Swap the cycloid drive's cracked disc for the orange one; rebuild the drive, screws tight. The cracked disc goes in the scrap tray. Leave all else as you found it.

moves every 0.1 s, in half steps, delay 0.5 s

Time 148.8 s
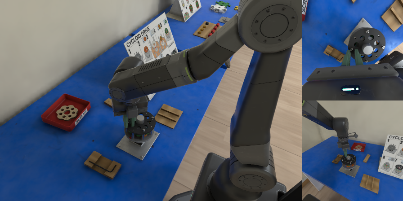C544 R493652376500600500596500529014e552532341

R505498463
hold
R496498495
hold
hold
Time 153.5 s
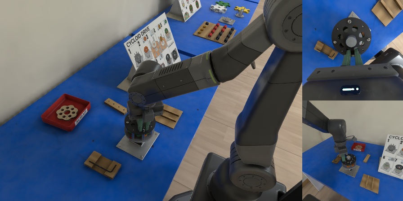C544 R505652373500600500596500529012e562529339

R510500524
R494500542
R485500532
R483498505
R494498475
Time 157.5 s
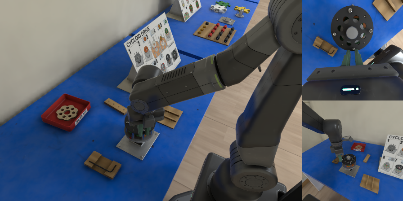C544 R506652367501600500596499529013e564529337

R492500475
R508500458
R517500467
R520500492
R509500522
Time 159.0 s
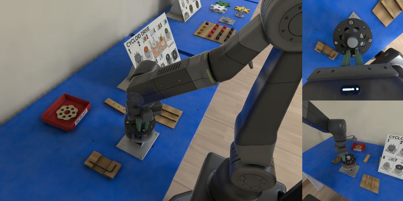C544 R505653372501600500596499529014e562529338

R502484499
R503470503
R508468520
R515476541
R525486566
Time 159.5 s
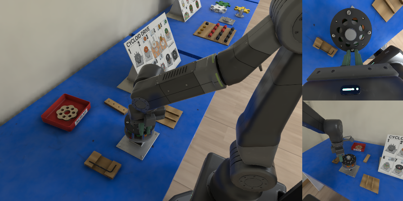C544 R507652368500600500596500529012e565528337

R529498579
R523512568
R516524543
R508530520
R504528505
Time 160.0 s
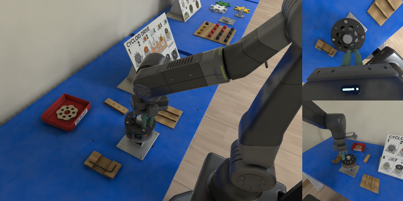C544 R509646375500600500596500529012e569528337

R500516500
hold
R495500497
R491500492
R497500478
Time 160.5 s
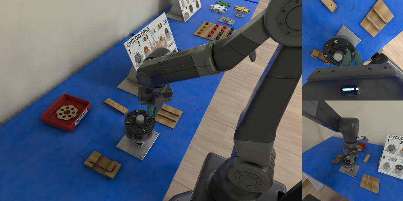C544 R514651388500600499596500529012e564529342

R507498462
R516498472
R520500496
R510500524
R494500542
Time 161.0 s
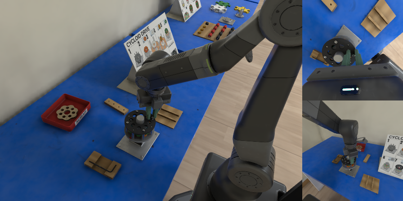C544 R513653387500600500596500529014e562529343

R485500532
R483500505
R492498475
R508498458
R517498467
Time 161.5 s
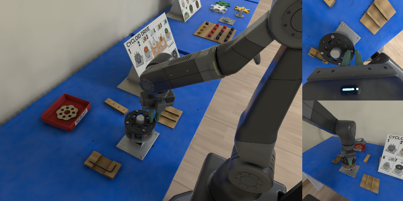C544 R515652385499600500596501529014e565529341

R521498493
R510500524
R494500542
R487500531
R483500505
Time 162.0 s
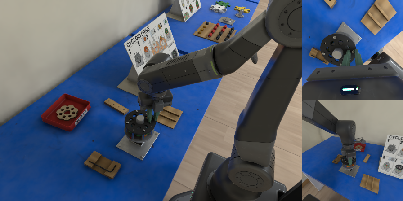C544 R514652383500600500596500529012e564529342

R492498475
R508498458
R517498467
R521498493
R510500524
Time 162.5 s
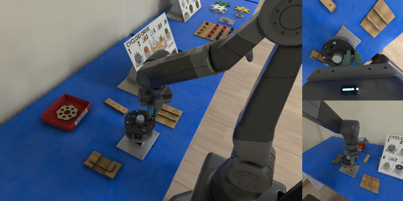C544 R513652388500600499596500529012e563529343

R494500542
R485500534
R483500507
R492500475
R508500458
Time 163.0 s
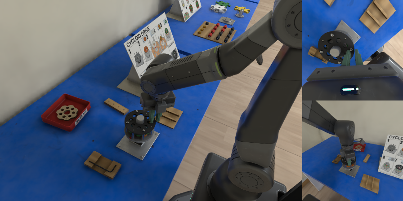C544 R516652383499600500596501529014e566528341

R517498467
R521498493
R510500524
R494500542
R485500532
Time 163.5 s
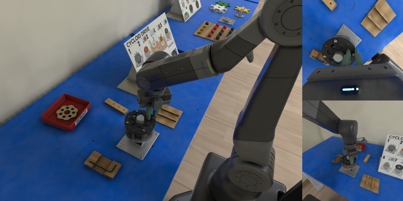C544 R513653385500600500596500529014e563529343

R483500505
R492500475
R506498458
R506498465
hold
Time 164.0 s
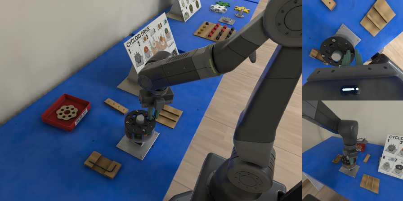C544 R514652388499600499596501529013e564529343

hold
hold
hold
hold
hold
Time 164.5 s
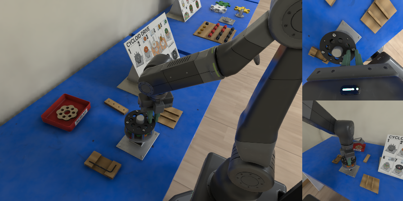C544 R514652382500600500596500529013e565529341

R509498503
R518498509
R510500526
R494500542
R485500532
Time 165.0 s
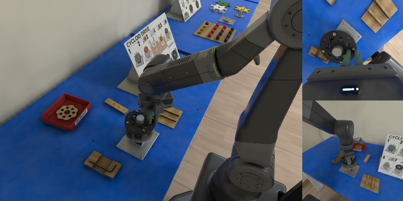C544 R514652382500600500596500529013e565529341

R481500508
R493500477
R508500458
R517498467
R521498493
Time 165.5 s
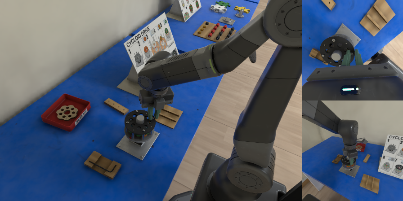C544 R514652387499600499596501529012e564529343

R510500524
R494500542
R485500532
R481502508
R491500478
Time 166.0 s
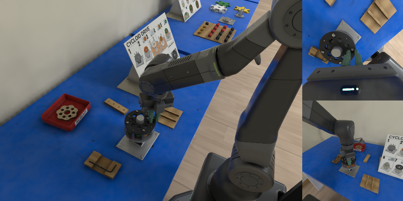C544 R515652383500600500596500529012e565529341

R505498463
R511498467
R511500488
hold
hold
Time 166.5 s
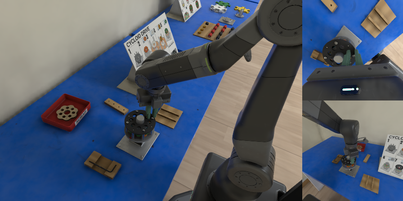C544 R512652388500600500596500529014e562529344

R502498499
hold
hold
R500492500
R500484500
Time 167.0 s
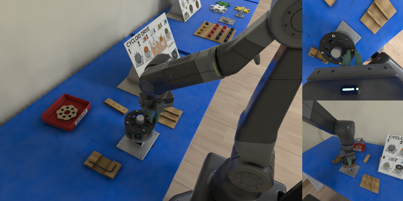C544 R515653383500600500596500529012e565529341

R502472499
R499462498500500500524
R493458492501496497500
R484462482502492493500
R467476468505482488500
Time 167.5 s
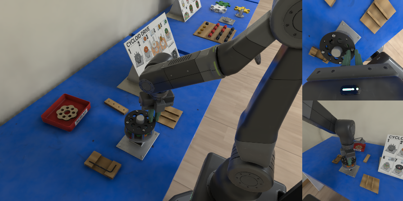C544 R515651383500600500596500529012e566528341

R453492456506474486500
R438500444507468483500
R432500437511464480500
R432500437512464479500
R432502437513464481500
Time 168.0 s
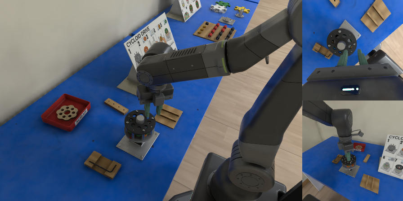C544 R512641381503600501594497534036e571527338

R430502438514464483500
R428500439516462484500
R429502440516462484500
R432508442517466486500
R441528451516470491500
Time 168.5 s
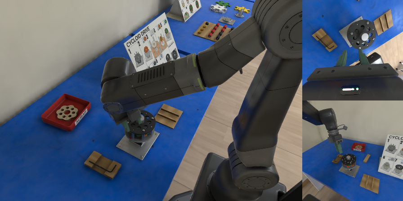C544 R495641364519597515576476560036e557530335

R455550462513476494500
R473574479507486496500
R489588491502494499500
R497588499500496500500
R503576501
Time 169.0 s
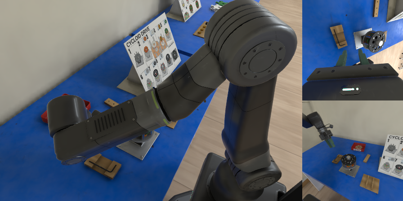C544 R475643348524589538547455576036e538537324

R504554501
R503532501
R503514501
hold
hold
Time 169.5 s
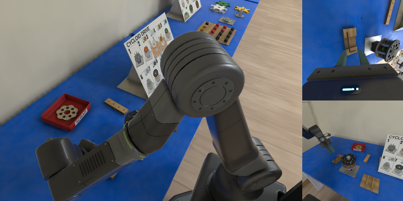C544 R469664343523586545537449578036e522548317

hold
hold
hold
hold
hold
hold
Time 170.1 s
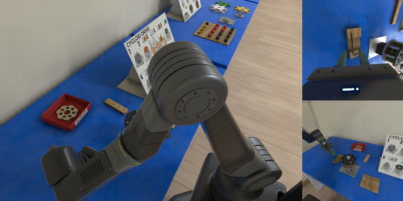C544 R469671343522586545538450578036e517551316

R503498501
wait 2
R506504505500500500474
R507514510
R511524515
R512532517
R509528516
R507518510
R506512506
R504508507
R504504505
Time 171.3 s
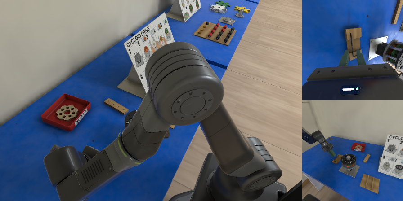C544 R471674345522586545538450578013e516552317

hold
hold
R502498499501500502490
hold
hold
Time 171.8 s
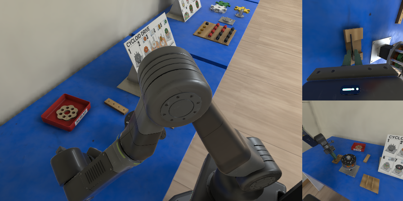C544 R472680348522586545537450578010e513555317

hold
hold
hold
hold
hold
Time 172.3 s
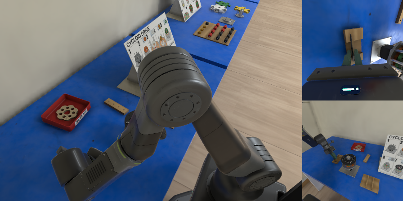C544 R472680348522586545538450578010e513555317

R503490501
R503480501
R503472501
R503464501
R503446501
R503424501
R504408501
R504398501
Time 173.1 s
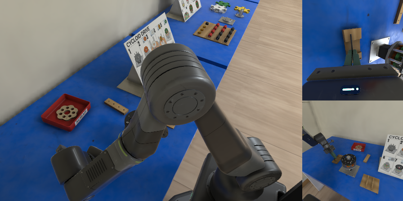C544 R472677348522586545538450578003e514554318

R505398503498504501500
R510404505494508502500
R522426516483514507500
R535452525475524514500
R544478534467534523500
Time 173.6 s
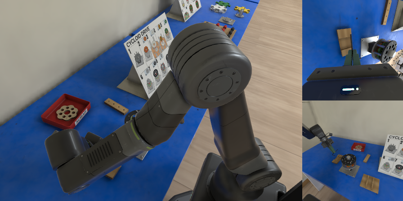C544 R472658348521587545538450578003e525545320

R550496539463538528500
R551500543465540534500
R549498543467542535500
R547498544470540539500
R545498545473540542500
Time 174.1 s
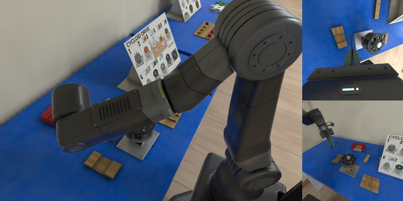C544 R477638352519594529553466577003e542535326

R546496546476540543500
R545494549478540544500
R545494551483540545500
R546494553487542546500
R544494555492542547500
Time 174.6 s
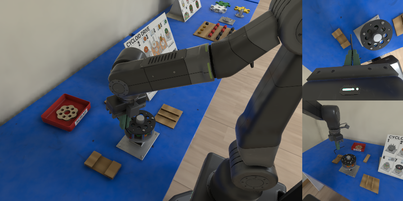C544 R491638364489599494583513554003e564528336

R544492555494540548500
R544492555497540549500
R544494555500538546500
R536510547503530537500
R525526534506522527500
